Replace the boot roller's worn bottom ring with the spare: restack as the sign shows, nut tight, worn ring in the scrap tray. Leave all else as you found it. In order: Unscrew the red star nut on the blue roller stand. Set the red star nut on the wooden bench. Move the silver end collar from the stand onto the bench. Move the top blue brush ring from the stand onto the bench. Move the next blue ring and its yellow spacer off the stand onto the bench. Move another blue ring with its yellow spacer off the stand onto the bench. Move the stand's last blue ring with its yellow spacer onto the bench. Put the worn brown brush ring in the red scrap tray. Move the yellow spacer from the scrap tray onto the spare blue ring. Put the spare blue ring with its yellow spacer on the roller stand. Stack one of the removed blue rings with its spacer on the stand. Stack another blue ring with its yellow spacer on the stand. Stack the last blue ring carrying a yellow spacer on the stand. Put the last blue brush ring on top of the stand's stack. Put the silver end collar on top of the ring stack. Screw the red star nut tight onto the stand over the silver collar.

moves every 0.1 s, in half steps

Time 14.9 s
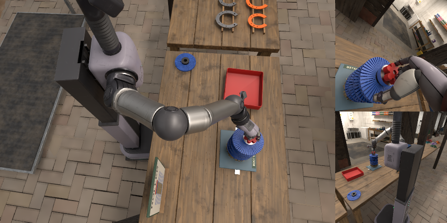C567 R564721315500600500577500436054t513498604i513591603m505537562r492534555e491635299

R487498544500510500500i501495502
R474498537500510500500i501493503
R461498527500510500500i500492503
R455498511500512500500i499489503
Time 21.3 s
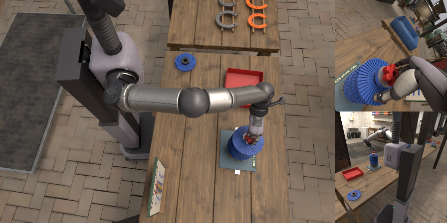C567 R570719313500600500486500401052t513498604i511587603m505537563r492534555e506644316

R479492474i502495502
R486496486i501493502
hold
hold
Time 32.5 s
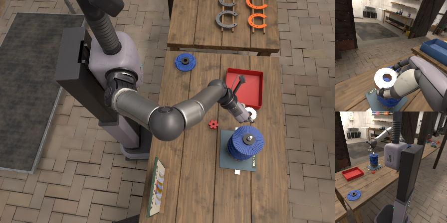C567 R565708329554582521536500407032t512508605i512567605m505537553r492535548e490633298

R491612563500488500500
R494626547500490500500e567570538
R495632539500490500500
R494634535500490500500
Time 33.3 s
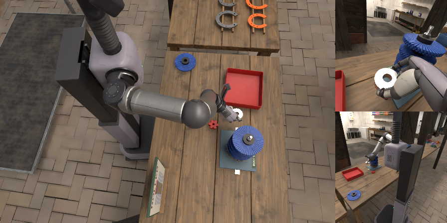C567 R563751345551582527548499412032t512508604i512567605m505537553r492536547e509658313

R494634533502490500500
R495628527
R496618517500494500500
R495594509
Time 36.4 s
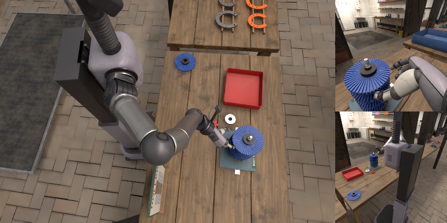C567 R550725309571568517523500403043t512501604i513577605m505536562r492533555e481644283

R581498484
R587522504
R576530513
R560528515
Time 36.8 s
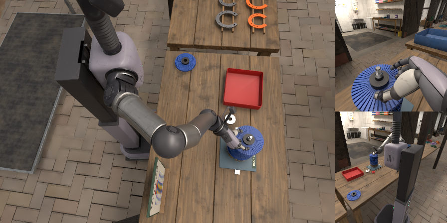C567 R563728308573567516521500402043t512501604i513577605m505536562r492533555e488646288

R536518512
hold
hold
R500498502
hold
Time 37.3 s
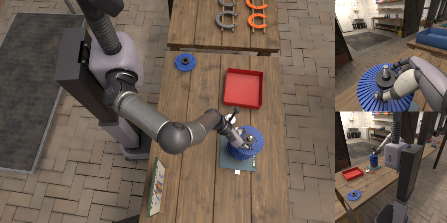C567 R566729309573567516521500402043t512501604i513577605m505536562r492533555e492648291

hold
Rt500508500i500491500
Rt500512500i500488500
Rt500511500i500488500
Rt500510500i500489500
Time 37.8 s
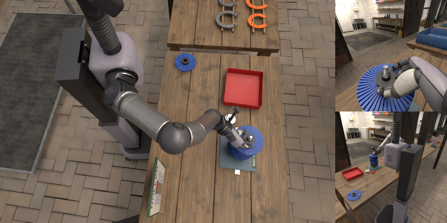C567 R566729309573567516521500402027t513511605i512566605m505536562r492533555e492648291

Rt500509500i500500499
Rt500502500i501495499
Rt500507499i501489498m500500498r500500498
Rt500511498i502482497m500500497
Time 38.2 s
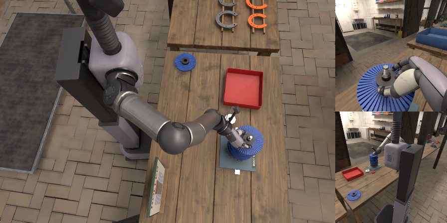C567 R566729309573567516521500402026t513512605i512565605m505536561r492533554e492648291

R498484502500498500500t501513498r500500497
R498458502500494500500t500516497i502483497m500500497
R500424502500488500500t500511498i501488498r500500498
R498396500500480500500t500506499i501492499m500500497r500500498
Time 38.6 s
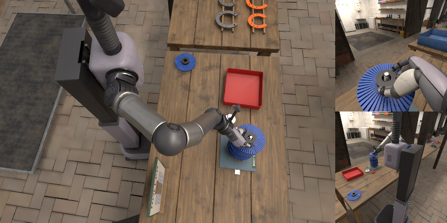C567 R567722309572567519525500403026t512512604i512564605m505536558r492533552e489645290

R495382505500472498500t501507499i501491499r500500498
R488384516500468498500t501510499i501489499m500500497r500500498
R476406539500468498500t501512499i501488499r500500498e427464477
R462438569500472500500t502514499i502487498m500500498r500501498e454474489
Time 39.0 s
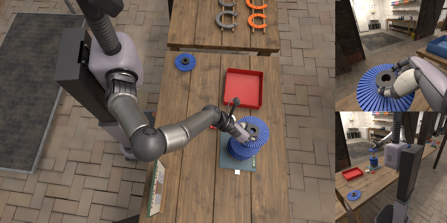C567 R564705312568566531541500409026t512512604i512564606m505536554r492534549e476636285

R451476595500474500500t502515498i502485497m500501498
R443512610500476500500t502517497i502483496
R443544612500478500500r500501499
R444572607500478500500
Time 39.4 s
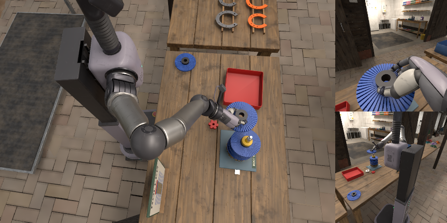C567 R555707329563567539553500415026t513512605i513563605m505537553r492535548e476635285

R448588601500480500500t501516497
R449598597500480500500
R451600595500480500500
R451600595500480500500t502512498i501489498r499501499
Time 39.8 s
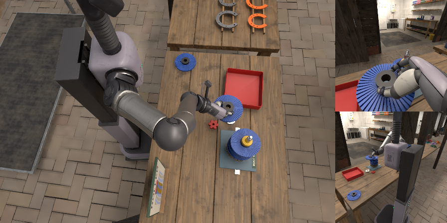C567 R547723345559567546562499421026t512512604i513563605m505537553r492535547e490642292

R449600595502478500500t501508499i500494499
R449600595502478500500m500500501r500501500
R449602595502480500500r500500501
R449602593500480500500i501492499
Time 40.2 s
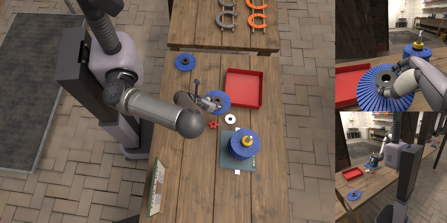C567 R539740360553567552571499429027t513511604i512564605m505537553r491536547e504655304

R449602595500480500500
R449600595500480500500
R451600593500480502500t501510499i501490498
R451600593500480502500t501512499i501488498
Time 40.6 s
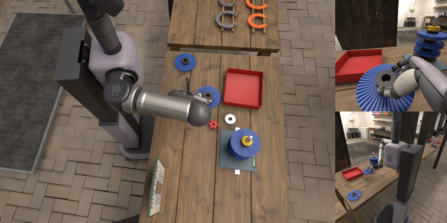C567 R531755373548567557577499436027t513511604i513564605m505538554r491536548e512672319

R457602580500482500500t501514499i501487498m500500499
R467604558t502515498i502486497r500500499
R478598537500492500500t501517497i502484497
R488580518
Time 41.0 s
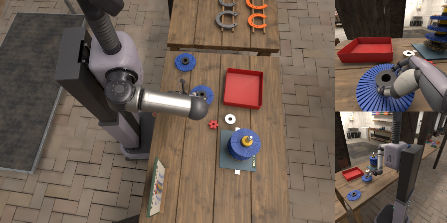C567 R525773384543567561582499443026t513512605i512564605m505537553r491536547e511688330

R495556507
hold
hold
hold
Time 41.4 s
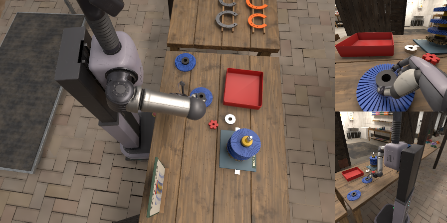C567 R525779385542567561582500443026t513512604i512564605m505537553r491536547e510694332

hold
Rt501512499i502487498
Rt500504500i500496500
Rt500499500i500501500
R498494500t500498500i500502500
R493476491t500497500i500503500
R487454477t500496500i500504500
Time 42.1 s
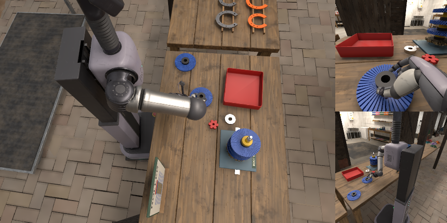C567 R525777384542567561582500443031t513509605i512567606m505537553r491536547e510693332

R488432453500506500500t500490500i500511500m500499504r500499504
R498422430500514500500t500492500m500498506
R511422410500522500500t500495500m500499506r500500505
R526430398500528500500m500500505r500499505e490434413
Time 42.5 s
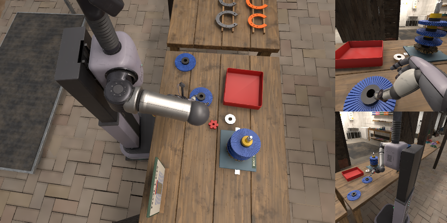C567 R525765372547567558578500437043t513501605i512577606m505536559r491535551e512683323

R533436389500532500500m500501504
R537438387500534500500r500499503
R537438387502536498500
R537438387502536498500
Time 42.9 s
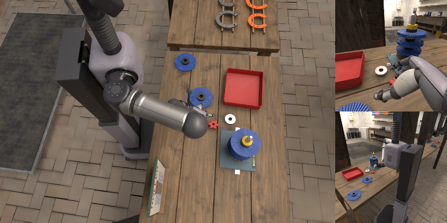C567 R531756356556567549566500425044t513501605i512577606m505537562r491534555e508672308

R539440387500536500500
R539440387500534500500
R539440387500534500500
R539440387500534500500
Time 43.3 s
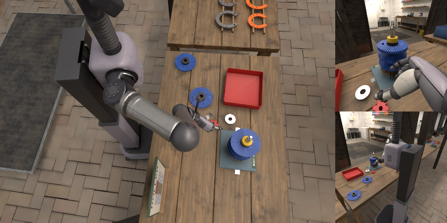C567 R539745334565567536549500413044t513501605i512577606m505537562r491534555e500661295

R539438389500536500500
R539438389500536500500
R542442394500534500500
R545452402500530500500
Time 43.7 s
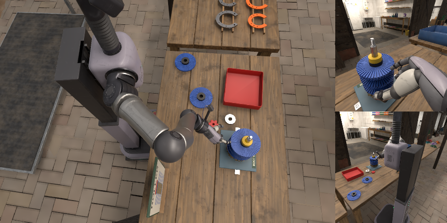C567 R546736315571567523531500405044t513501605i512577606m505537562r491534555e489652286

R558472427500524500500
R569494453498518500500
R580516482
R581530502
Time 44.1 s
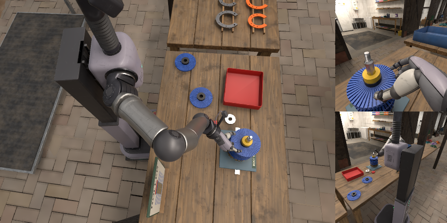C567 R557735307572567516522500402044t513501605i512577606m505537562r491534555e489650287

R570532512
R554526514
R533516510
hold
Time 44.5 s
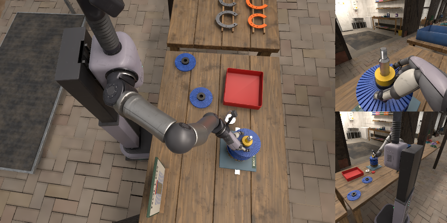C567 R566740309572567515521500402044t513501605i512577606m505537562r491534555e496654293

hold
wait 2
Rt500503500i500497500
Rt500510500i500489500
Rt500510500
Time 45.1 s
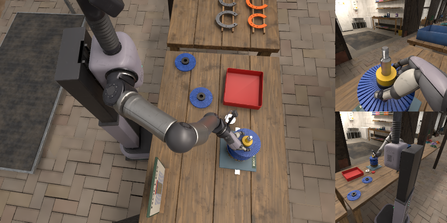C567 R567740309573567515521500402038t513504605i512573606m505537562r491534555e497654293

Rt499509500i500490500
Rt499508500i500490500
Rt499508500i500500499
Rt500499499i501496499
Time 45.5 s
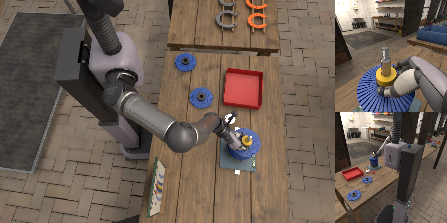C567 R566740309573567515521500402027t513512605i512566606m505537562r491534555e497654293

Rt500505499i501490498m500500499r500500499
Rt501510498i502483497m500500497r500500497
Rt501514498i502483497
R498494504t501516498i502482497m500500497
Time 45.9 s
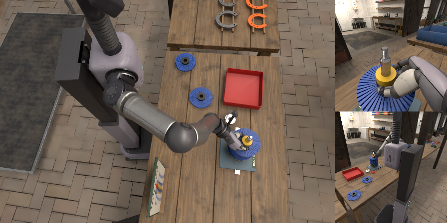C567 R567740309573567515521500402026t513512604i513564605m505537560r491534553e497654293

R498472504t500513498i501485497m500500497r500500498
R498444502500498498500t500511499i501487498r500500498
R498416502500494498500t501512498i502485497m500500497r500500498
R496398502500492498500t501507499i502490499r500500498e446446470
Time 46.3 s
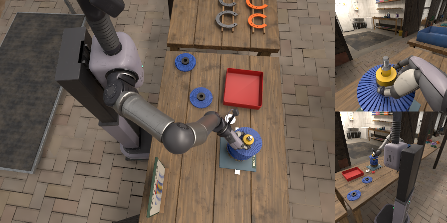C567 R567733309573567516522500402026t513512605i512564605m505537556r491534551e494650292

R496384500500490500500t501506499i501491499m500500498r500501498e436442467
R496378502500488500500t501508499i501490498m500501498r500501498e430442470
R495378509500486500500t501510499i501488498r500501498e428444474
R490386521500484500500t501512499i501487498
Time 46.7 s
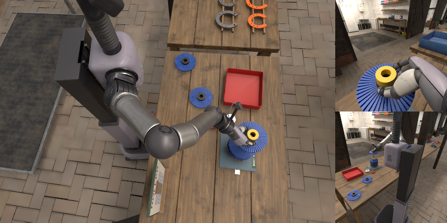C567 R566714309571567521528500404027t513511604i513563605m505538554r491535548e483640287

R479410545500484500500t501514498i501486497m500500499r500501499
R466440573500486500500t501516498i501485497
R453472598500486500500t502517498i502484497
R445498613500486500500
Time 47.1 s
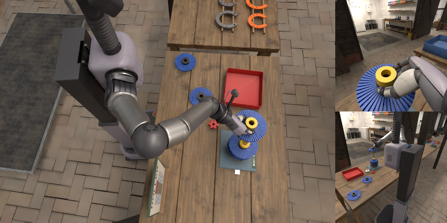C567 R562703319569567527536500407026t513511604i512563605m505538553r491536547e478634287

R432528609500486500500
R425556596500486500500
R420580572500488500500
R418596554500488500500
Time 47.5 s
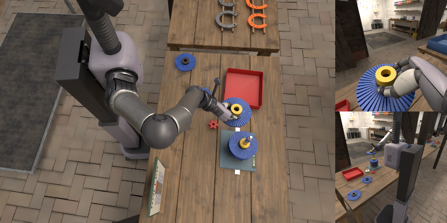C567 R550710335567567532543500410026t513512605i513563605m505538553r491536547e485634292

R416606540500488500500
R416610536500488500500
R417610534500488500500
R417610534502488500500
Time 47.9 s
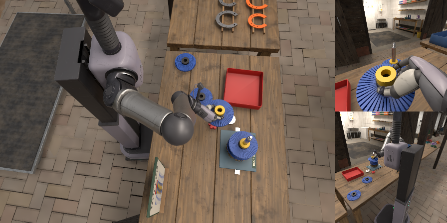C567 R537728340565567536549499413026t513512605i513563605m505538553r491536547e496645297

R417612534502486500500
R415612532502486502500
R415612532500488502500
R415612532500488500500
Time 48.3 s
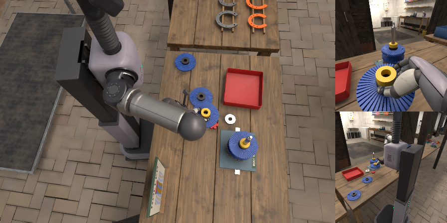C567 R523746345562567541555500416026t513512605i513563605m505538553r491536547e506664305

R415612532500488500500
R419612532500488500500
R437612526
R456610517
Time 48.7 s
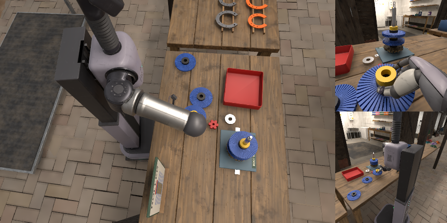C567 R511765350560567545560500420026t513512605i513563605m505538553r491536547e508687314

R475592511
R489570505500498502500
R494542503
R498520500
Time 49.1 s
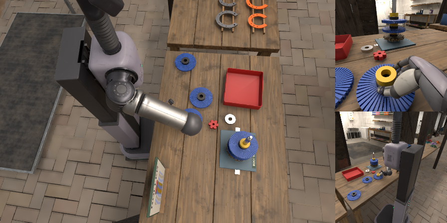C567 R508778351559567545561500421026t513512605i513563605m505538553r491536547e505698318

hold
hold
hold
Rt500508499i501492499
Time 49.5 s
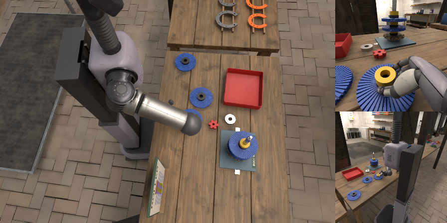C567 R508779351559567545561500421026t513512605i513563605m505538553r491536547e505698318

R500498502t499500500i499500500
Rt500499500i500502500
R498494500500500498500t500498500i500503500
R489474493t500497500i500504500
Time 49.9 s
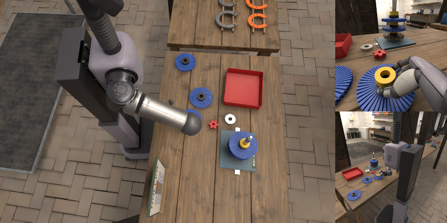C567 R508778351559567545561500421030t513510605i513566606m505538553r491536547e505698318

R484452484t500493500i500508500m500499502r500499502
R492434469500504500500t500491500i500511500m500500505r500499504
R513426456500510500500t500494500m500500505r500499504
R543430440500516500500m500500505r500499505
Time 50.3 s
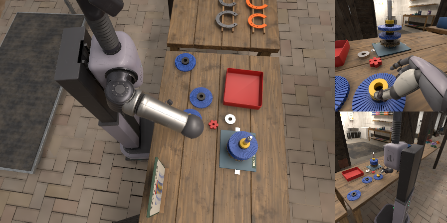C567 R508768345560567544559500419043t513501605i513577606m505537558r491535551e507691313

R572436431500522500500m500500504r500499504
R589440423500524500500m500499504r500499503
R599440420500526500500r500500502
R599440420500526500500
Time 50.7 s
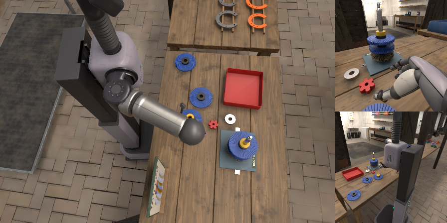C567 R522758333565567535547500412044t513501605i513577606m505536562r491534555e505674303

R601440419500526500500
R601442421500526500500
R601442421500526500500
R601442421500526498500
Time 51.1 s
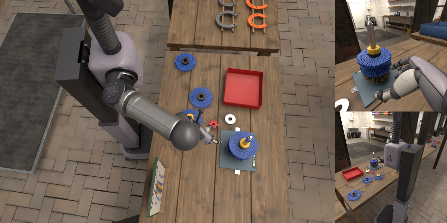C567 R539749319570567525534500406044t513501605i513577606m505536562r491534555e500659296

R599444422500526498500
R595456434500522500500
R589476449500518500500
R583506474
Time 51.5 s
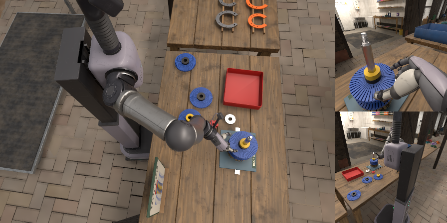C567 R555744309572567517523500403044t513501605i513577606m505536562r491534555e497652294

R576528495
R563538507
R548534510
R529522509
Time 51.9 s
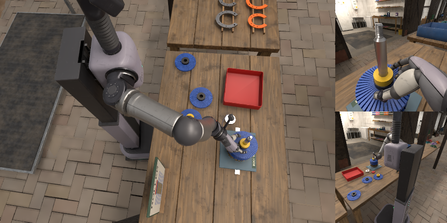C567 R565749309573567516521500402044t513501605i513577606m505536562r491534555e502657299

hold
hold
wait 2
Rt500503500i500497500
Rt500510500i500489500
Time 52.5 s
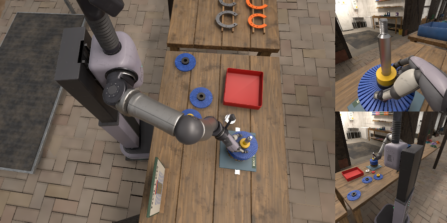C567 R567750309573567516522500402043t513501605i513577606m505536562r491534555e503658300

Rt500510500
Rt500509500i500490500
Rt500508500i500490500
Rt500508500i500500499
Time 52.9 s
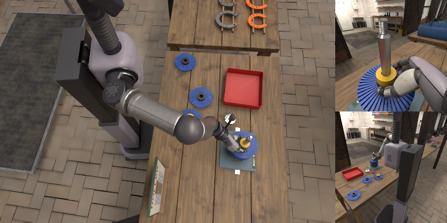C567 R567750309573567516521500402027t513512605i513566606m505536562r491534555e503658300

Rt500500499i501497499
R498500502t500505499i501490498m500500498r500500498
Rt501510498i502483497m500500497
Rt501513498i502483497r500500498
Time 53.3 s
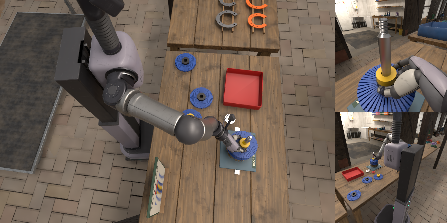C567 R567750309573567516521500402026t513512604i513565605m505536561r491534554e503659300

R498494502t501515498i502483497m500500497r500500498
R498472502i501483497m500500497r500500498
R498446502r500500498
R498418502m500500497r500500498
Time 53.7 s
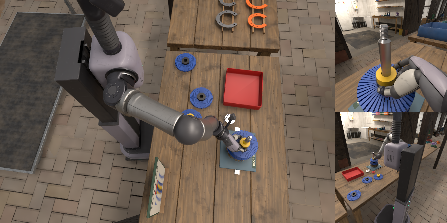C567 R567747309573567516521500402025t513513605i513564605m506536557r491534552e502656300

R496400502
R496390502t501516497m500500497r500501498e455426481
R497386504e449428480
R498384504
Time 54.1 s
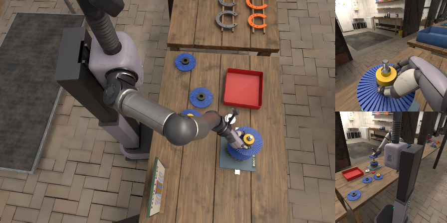C567 R567731309573567516521500402025t513513604i512564605m506536554r491535549e495644296

R498382502m500501499r500501498
R498378498500502500500
R495380491
R494398468500504500500
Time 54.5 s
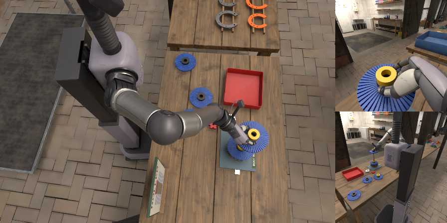C567 R566712309573567516521500402026t513513604i512564605m506537553r491536548e485632295

R491428441500508500500
R489466411500512500500
R487502393500514500500
R489544395500516498500
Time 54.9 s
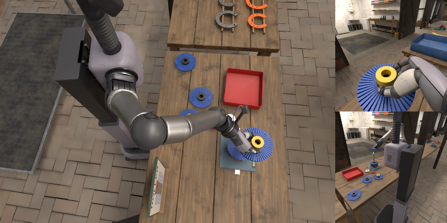C567 R565704296573567512516500401026t513513604i512564605m506537553r491536547e476629290

R489578407498518498500
R491604423498518500500
R492616434498518500500
R493622440500516500500
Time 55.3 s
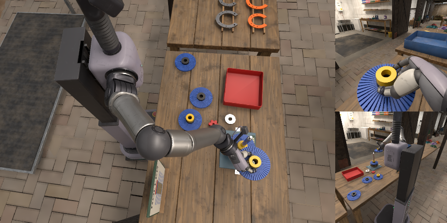C567 R564719282574567504506500400026t513513604i512564605m506537553r491536547e480639285

R491624441500516500500
R491624441500516500500
R491624443500516500500
R491624443500516500500
